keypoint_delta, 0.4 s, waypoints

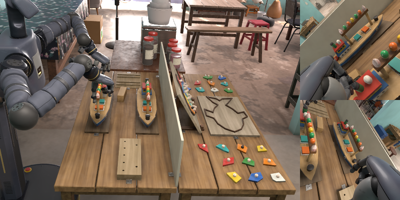R -176 672 1223, 0 100 0, 69 0 73, 47, tips 15 4 124, 15 89 126, 7 44 74, -10 40 66, -22 39 59. L -226 742 1609, 2 100 -1, -99 2 15, 0, tips 21 -43 80, 18 -44 123, 6 -44 74, -10 -40 66, -22 -38 60. Camera 914, 3 48 88, 100 -6 0

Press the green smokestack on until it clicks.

R502500501502500503496501496t499500500i500500500m500500500r500500500l500500500 L501492490495500503495501503t500499500i498491502m500500500r500500500l500500501
